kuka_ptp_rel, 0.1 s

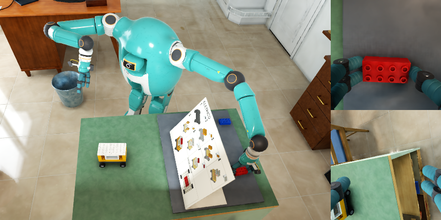R joints 81 62 -50 136 -109 92 57, 418 -125 1020, 45 13 -88, -75 -48 -45, 99, tips 0 -59 146, 12 58 147, -12 58 147. L joints 53 102 -84 51 -49 67 -89, 279 772 889, 1 0 -100, 74 -68 1, 61, tips 0 40 146, 12 -38 147, -12 -38 147. Torso joints 468. Base. Camera 1009 711 1964, -58 -32 -75, -55 83 8

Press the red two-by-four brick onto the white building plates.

R: GRIP(99.8)
L: PTP_REL {A1 0.07, A2 0.10, A3 0.05, A4 0.06, A5 -0.08, A6 0.10, A7 0.04}
L: GRIP(42.8)
L: SET_thumb({thumb_x 0.0, thumb_y -7.6, thumb_z -3.2})
L: SET_index({index_x 0.0, index_y 6.9, index_z -2.1})
L: SET_middle({middle_x 0.0, middle_y 6.9, middle_z -2.1})
